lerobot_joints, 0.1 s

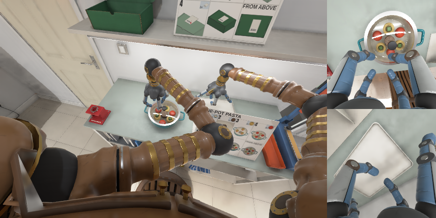R joints 44 82 -102 86 82 -78 43, 751 -275 111, 0 0 -100, 100 1 0, 27, tips 0 -24 163, 137 0 165, 0 23 163, -143 0 160. L joints -68 74 89 118 -75 -98 73, 588 134 202, 1 0 -100, 51 -86 0, 59, tips 0 39 179, 39 0 179, 0 -39 179, -39 0 179. Torso joints 444. Base. Camera 110 7 819, 58 9 -81, 15 -99 0
{"right_j1.pos": 44.2, "right_j2.pos": 81.7, "right_j3.pos": -101.6, "right_j4.pos": 85.9, "right_j5.pos": 82.2, "right_j6.pos": -77.7, "right_j7.pos": 42.6, "right_grip.pos": 14, "right_thumb_x.pos": 0.0, "right_thumb_y.pos": -23.7, "right_thumb_z.pos": 163.4, "right_index_x.pos": 136.9, "right_index_y.pos": 0.1, "right_index_z.pos": 165.2, "right_middle_x.pos": 0.2, "right_middle_y.pos": 23.0, "right_middle_z.pos": 163.2, "right_ring_x.pos": -143.0, "right_ring_y.pos": -0.2, "right_ring_z.pos": 160.3, "left_j1.pos": -68.2, "left_j2.pos": 73.7, "left_j3.pos": 89.0, "left_j4.pos": 117.8, "left_j5.pos": -75.4, "left_j6.pos": -98.0, "left_j7.pos": 72.6, "left_grip.pos": 30, "left_thumb_x.pos": 0.0, "left_thumb_y.pos": 39.2, "left_thumb_z.pos": 178.7, "left_index_x.pos": 38.8, "left_index_y.pos": 0.2, "left_index_z.pos": 178.7, "left_middle_x.pos": -0.1, "left_middle_y.pos": -39.3, "left_middle_z.pos": 179.0, "left_ring_x.pos": -39.0, "left_ring_y.pos": 0.2, "left_ring_z.pos": 178.9, "t1.pos": 444.2, "forward.pos": 0.0, "left.pos": 0.0, "turn_left.pos": 0.0}

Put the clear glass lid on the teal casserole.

{"right_j1.pos": 44.2, "right_j2.pos": 81.8, "right_j3.pos": -101.6, "right_j4.pos": 85.9, "right_j5.pos": 82.3, "right_j6.pos": -77.7, "right_j7.pos": 42.6, "right_grip.pos": 14, "right_thumb_x.pos": 0.0, "right_thumb_y.pos": -23.9, "right_thumb_z.pos": 163.4, "right_index_x.pos": 142.9, "right_index_y.pos": 0.1, "right_index_z.pos": 159.9, "right_middle_x.pos": 0.2, "right_middle_y.pos": 23.1, "right_middle_z.pos": 163.2, "right_ring_x.pos": -146.3, "right_ring_y.pos": -0.2, "right_ring_z.pos": 157.1, "left_j1.pos": -65.9, "left_j2.pos": 76.9, "left_j3.pos": 89.7, "left_j4.pos": 122.0, "left_j5.pos": -78.9, "left_j6.pos": -97.1, "left_j7.pos": 65.7, "left_grip.pos": 30, "left_thumb_x.pos": 0.0, "left_thumb_y.pos": 39.0, "left_thumb_z.pos": 178.0, "left_index_x.pos": 39.3, "left_index_y.pos": 0.2, "left_index_z.pos": 178.8, "left_middle_x.pos": -0.1, "left_middle_y.pos": -39.3, "left_middle_z.pos": 178.8, "left_ring_x.pos": -39.7, "left_ring_y.pos": 0.2, "left_ring_z.pos": 178.7, "t1.pos": 443.4, "forward.pos": -0.1, "left.pos": 0.1, "turn_left.pos": 0.0}
